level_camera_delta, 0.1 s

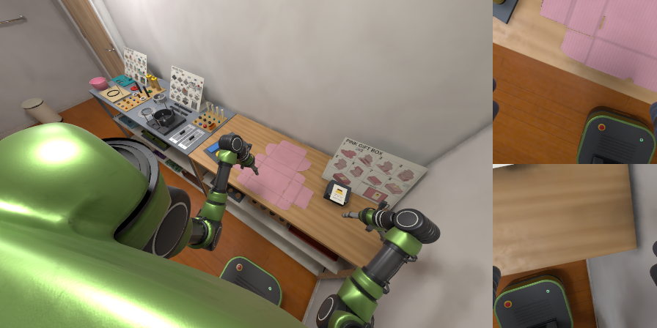R 488 706 192, 28 96 8, 75 -17 -63, 126, tips 0 -75 146, 12 74 147, -12 74 147. L -14 705 484, -8 96 28, 93 17 -34, 126, tips 0 75 145, 12 -74 147, -12 -74 147. Base. Head 30 54. Camera 972, 0 81 59, 100 0 0

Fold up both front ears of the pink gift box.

R501500499500500500500 L501500499 B508554488
